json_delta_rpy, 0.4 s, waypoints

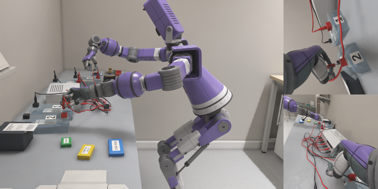R 604 -144 152, -29 19 -94, 55 83 0, 10, tips 17 29 107, 18 65 108, 7 44 74, -10 40 66. L 649 456 114, 69 65 -33, -69 72 -3, 1, tips 18 -35 106, 19 -56 108, 7 -45 63, -10 -43 55. Base. Camera 315 1664 518, -2 -96 -27, -100 1 4

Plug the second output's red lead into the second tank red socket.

{"right": {"position": {"x": -0.2, "y": 0.1, "z": 0.1}, "thumb": {"thumb_x": -0.5, "thumb_y": -0.5, "thumb_z": -0.2}, "index": {"index_x": 0.0, "index_y": -0.2, "index_z": 0.0}, "middle": {"middle_x": 0.0, "middle_y": 0.1, "middle_z": -0.5}, "ring": {"ring_x": 0.0, "ring_y": 0.0, "ring_z": 0.1}}, "left": {"position": {"x": -0.5, "y": -0.1, "z": -8.6}, "rotation": {"roll": 0.3, "pitch": -0.3, "yaw": 0.1}, "thumb": {"thumb_x": 0.3, "thumb_y": -7.1, "thumb_z": -3.4}, "index": {"index_x": 1.2, "index_y": 6.6, "index_z": -3.4}, "middle": {"middle_x": 0.0, "middle_y": -0.1, "middle_z": 0.0}, "ring": {"ring_x": 0.0, "ring_y": 0.8, "ring_z": 0.5}}}
